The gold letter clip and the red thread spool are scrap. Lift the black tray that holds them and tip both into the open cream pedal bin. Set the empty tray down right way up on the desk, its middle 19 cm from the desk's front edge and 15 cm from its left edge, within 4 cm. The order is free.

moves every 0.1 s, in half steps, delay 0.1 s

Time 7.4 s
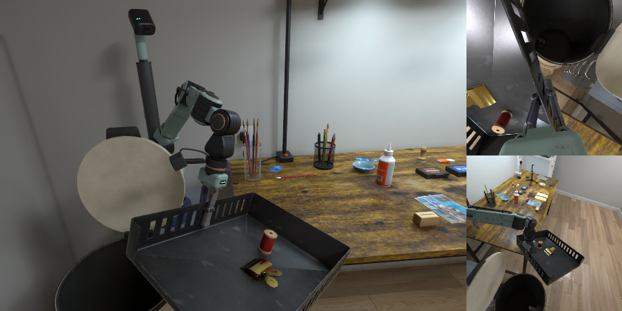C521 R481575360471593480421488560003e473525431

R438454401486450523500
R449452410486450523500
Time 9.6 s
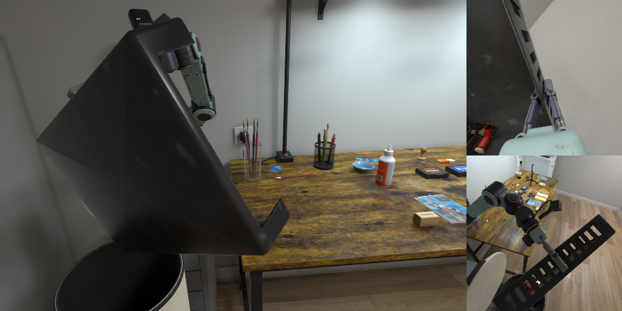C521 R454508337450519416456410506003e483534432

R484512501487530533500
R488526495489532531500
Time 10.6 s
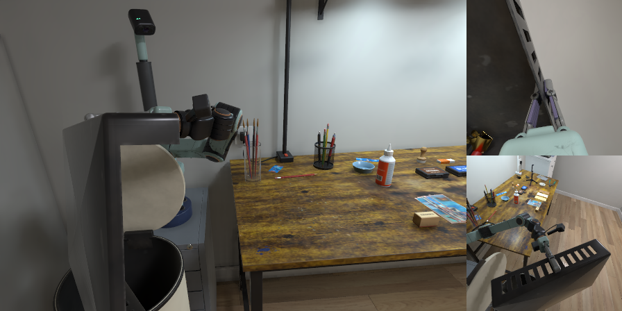C521 R458520337422478441504405530003e489560423

R568536534479510534500
R558530531482506529500
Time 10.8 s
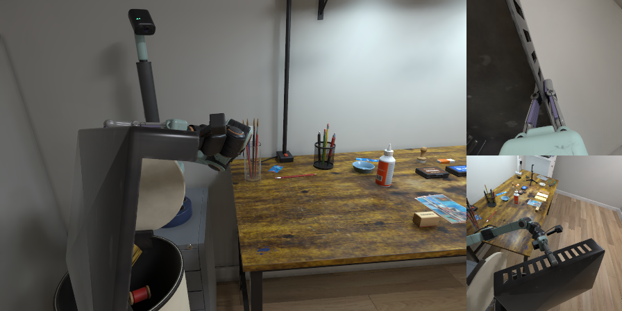C521 R464523340423465447517408536003e491570424

R542522523486502521500
R525512516
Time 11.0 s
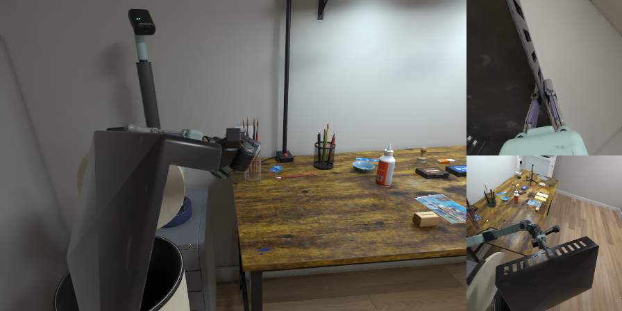C521 R468525342425459449522411539003e491574425

hold
hold
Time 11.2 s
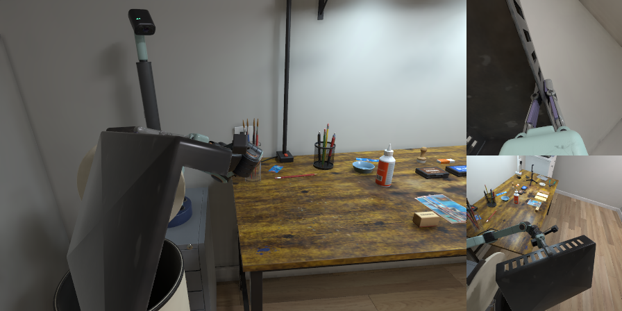C521 R470526344426455450525412541003e492578426

hold
R500500498500500502500
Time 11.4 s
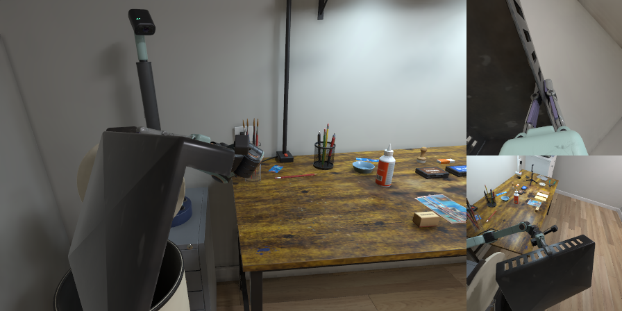C521 R470526344426455450525412541003e492578426

hold
R504496500500498500500
R512490501502494496500
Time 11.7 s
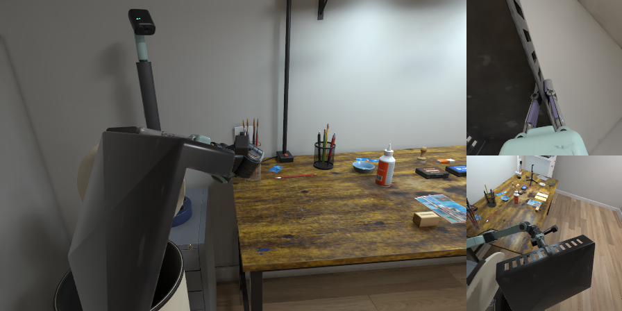C521 R470527344426455449525412541003e492578426

R530482504507486487500
R552472506512474475500
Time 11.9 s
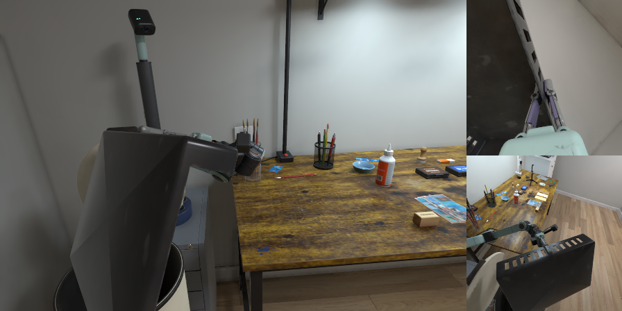C521 R471526344426457448523411540003e493577426

R569466512517466465500
R579468514519462459500
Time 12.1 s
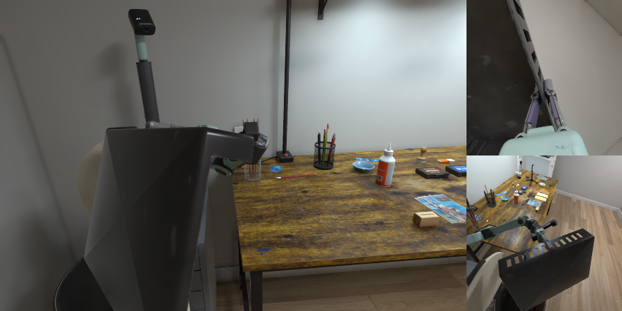C521 R477523345428468439510408537003e496569431

R583474519523462458500
R586482527525462458500
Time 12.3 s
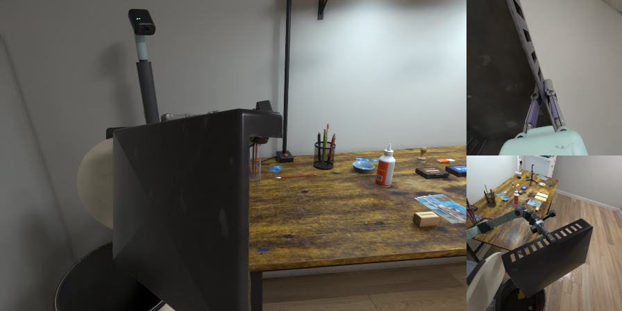C521 R482521346431478432498406533003e497565433

R589490539527464458500
R594500558529466458500
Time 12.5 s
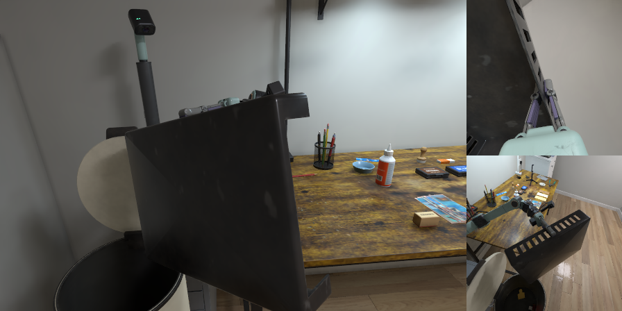C521 R490520349438495422480404522003e498552440

R594512576532470456500
R591522592536474457500
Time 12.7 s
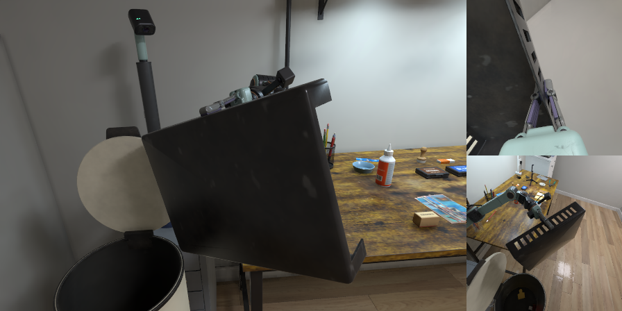C521 R498521354445509417468406511003e497544446

R583532591538480457500
R570542582540486457500
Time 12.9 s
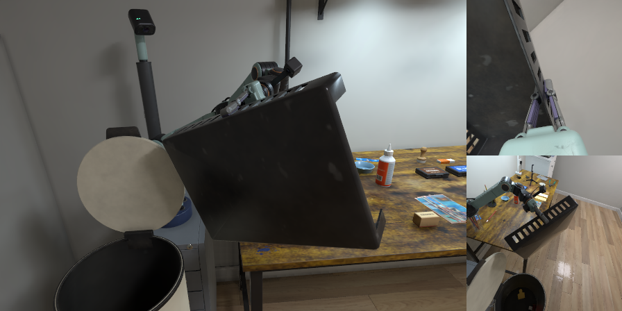C521 R505523362453524415456410499003e496538452

R553552564544492457500
R532560547546498458500
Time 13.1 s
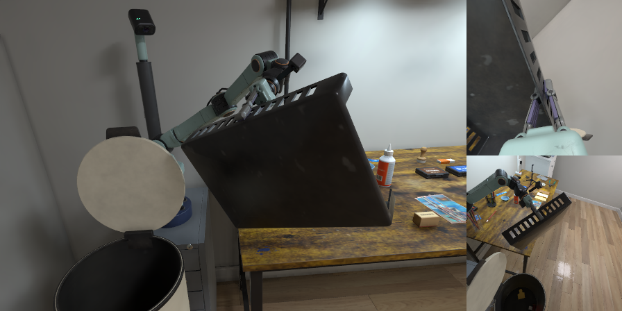C521 R510527368459539417446417488003e493532454

R512568529546504458500
R491576515546510458500
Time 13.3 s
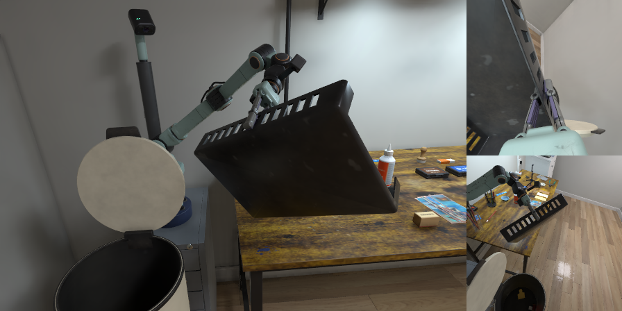C521 R512532371465554424437426477003e489527453

R477586510547516460500
R473594514547520462500
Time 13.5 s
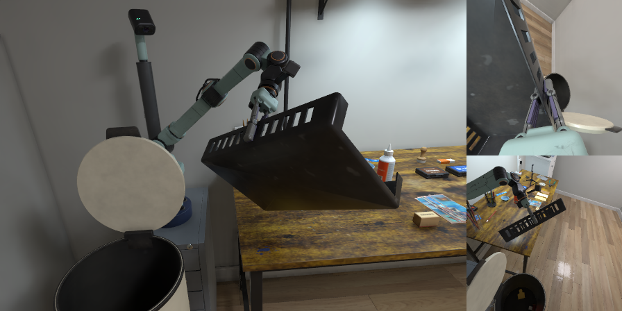C521 R510539371469567433428437471003e486525451

R472600524547522462500
R475606536547524464500
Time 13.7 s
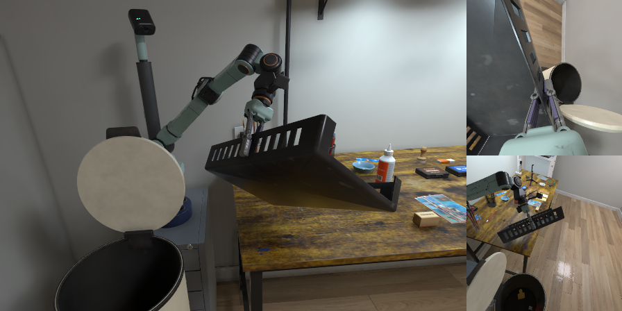C521 R508545372472576441422446468003e485524450

R478610550547528464500
R483614565545530465500
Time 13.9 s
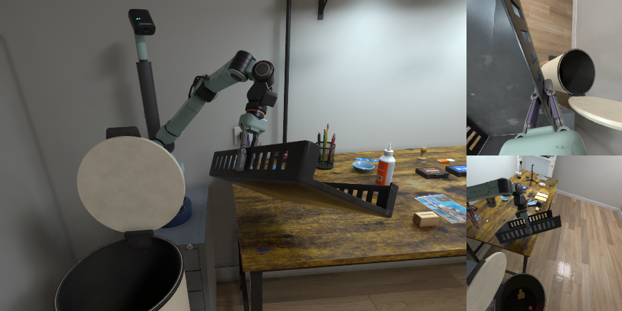C521 R506556376477587457413462468003e481520450

R488612577543530467500
R495610586541530467500
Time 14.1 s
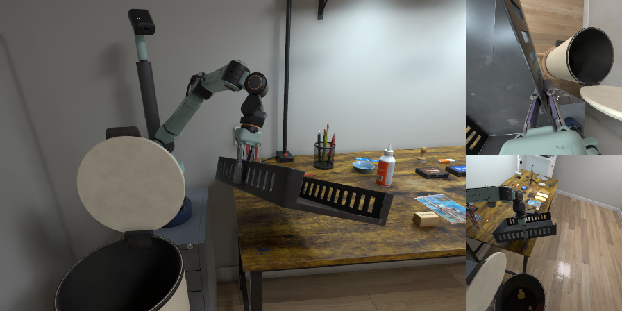C521 R505566382482594469408473472003e480519451

R501606592537528467500
R504602597535528469500
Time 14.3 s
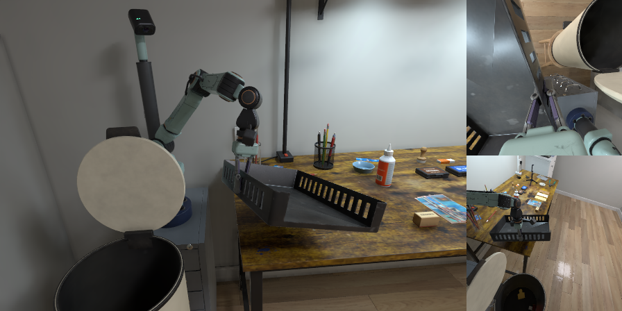C521 R505574389489597481404484478003e479517453

R508598601530526470500
R512592601526522474500
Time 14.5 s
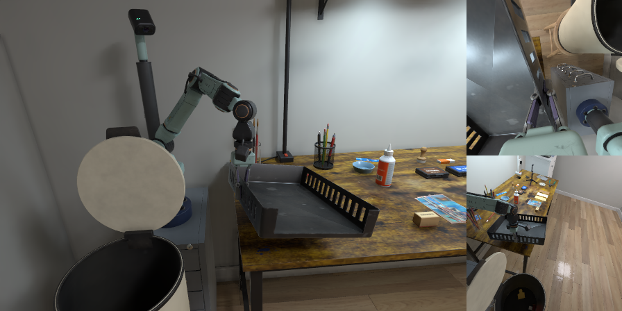C521 R505581395494599488402492483003e478516455

R512588595520518478500
R509584587515512483500
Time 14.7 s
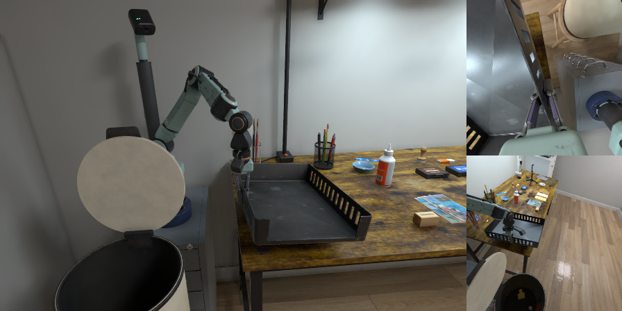C521 R506590405501600496401501490003e478515459

R504578571509508487500
R502570552
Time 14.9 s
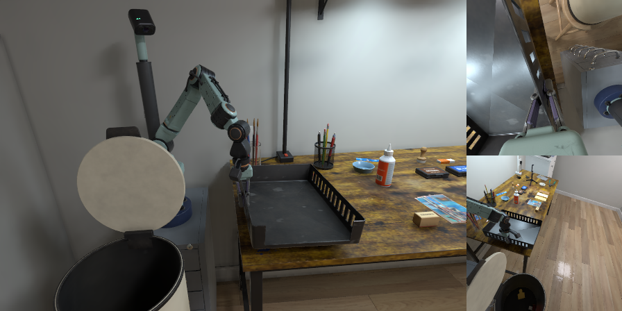C521 R507596410504600499400504493003e478515461

R499554532
R501536518
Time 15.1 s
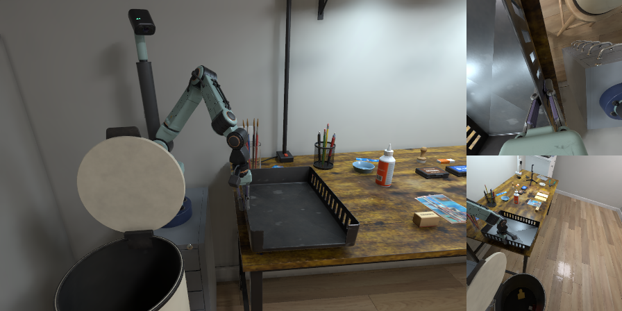C521 R507603415506600500400506494003e480516463

R499520508
hold
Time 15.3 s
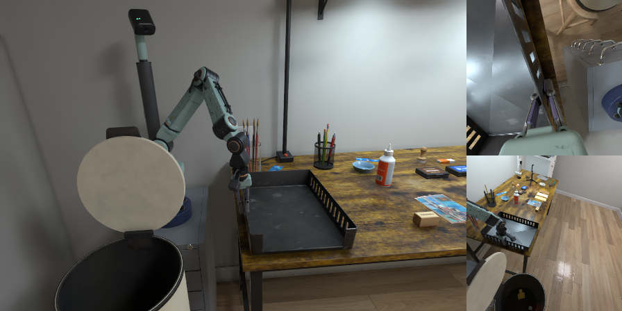C521 R507604416506600500400506494003e481517464

R500502500502500498500
hold
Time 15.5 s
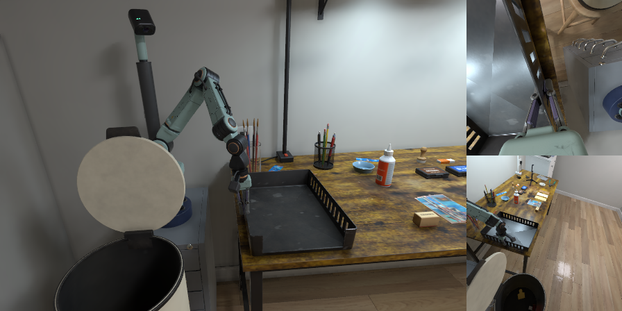C521 R507605416507600501400507494003e481517463

R500498500500500498500
hold
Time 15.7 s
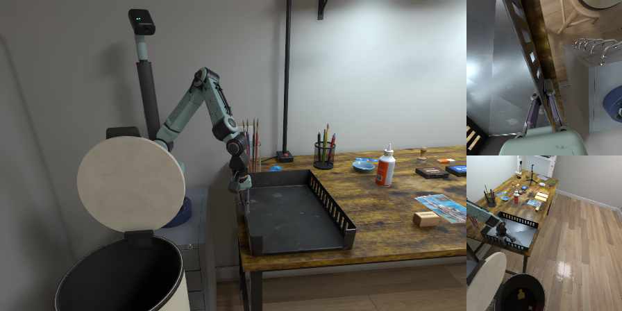C521 R507605416507600501400507494003e481517463

hold
R500500500502500498522
hold
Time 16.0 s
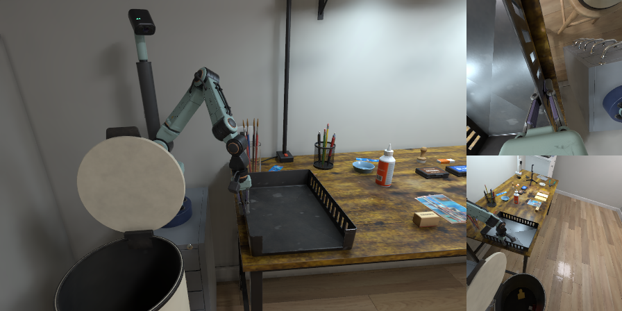C521 R507605416507600501400507494004e481517463

hold
hold
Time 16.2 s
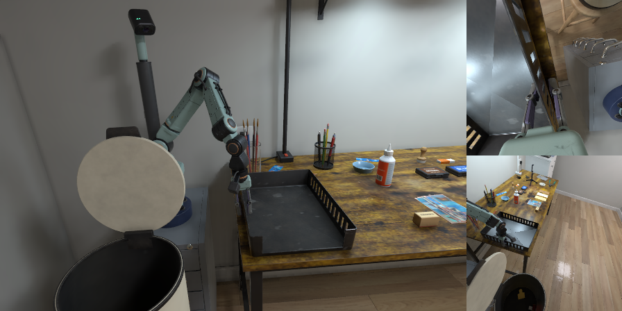C521 R507605416507600502400507494028e481517463

R500498500500500500540
R500486500500500502540
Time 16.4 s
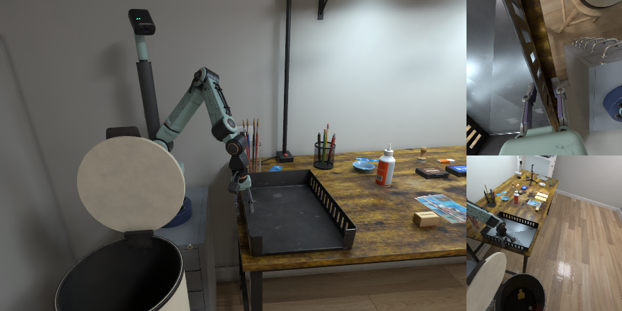C521 R507605416507600502400508494036e481517463

R500466500500500504540
R500436498500500506539
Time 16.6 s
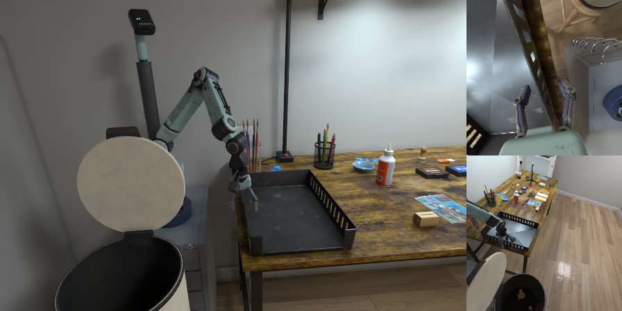C521 R507604416507600502400507494062e481517463

R500408498500500506500
R498390498499500508500
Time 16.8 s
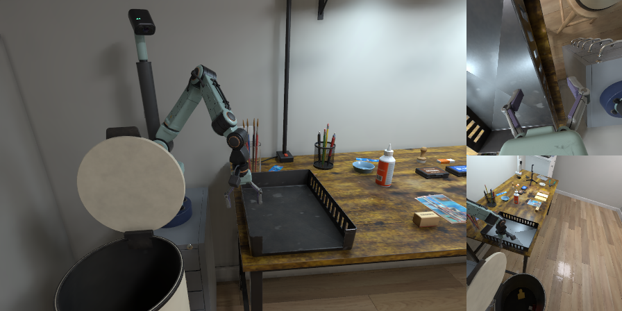C521 R507597416505600501400505494091e477514464

R498384500499500510500
R498396500
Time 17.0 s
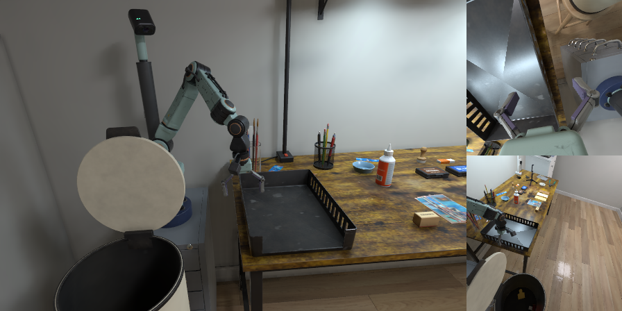C521 R507590416503600501400503494092e475512464

R498418500499500508500
R498448500
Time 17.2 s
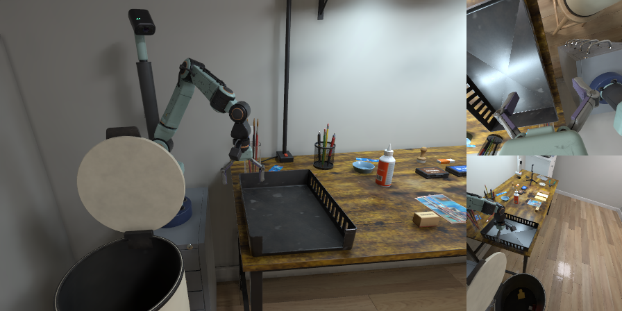C521 R507580416501600501400501494092e469509464

hold
hold
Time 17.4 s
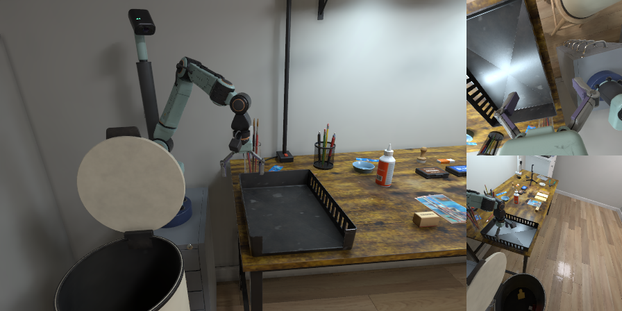C521 R506577416499600501400499494092e468508464

hold
hold
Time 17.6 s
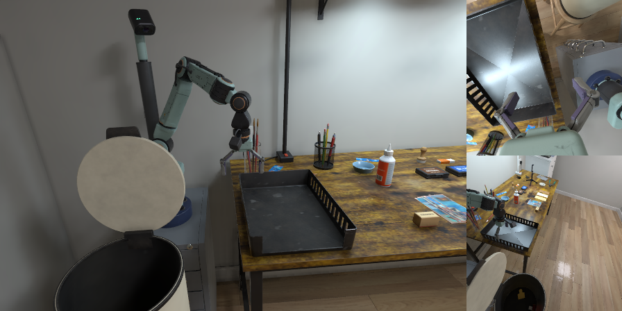C521 R506577416499600501400499494092e468508464

hold
hold
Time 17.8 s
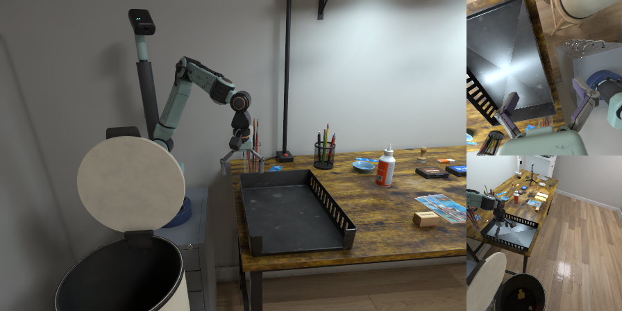C521 R506577416499600501400499494092e468508464

hold
hold
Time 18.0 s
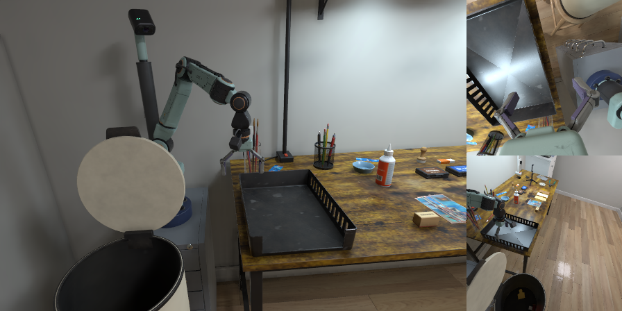C521 R506577416499600501400499494092e468508464

hold
hold
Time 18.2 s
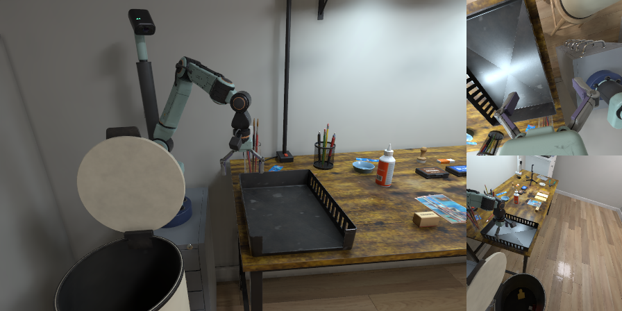C521 R506577416499600501400499494092e468508464

done
